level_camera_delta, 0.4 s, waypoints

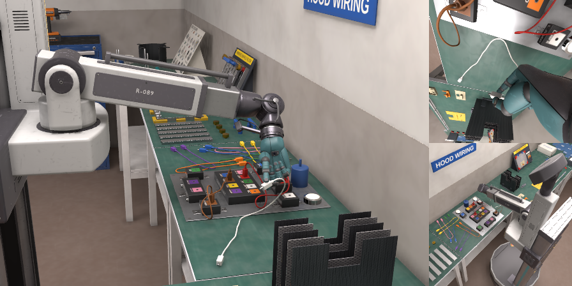R 135 542 1264, -14 18 -97, 23 96 15, 0, tips 16 36 122, 16 60 122, 7 33 71, -8 29 64, -18 31 57. Base. Camera 678, 0 33 95, 100 0 0

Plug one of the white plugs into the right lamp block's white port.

R515498527485542497500t500507498i501493498m500500501r499500499l501500501 B500500500
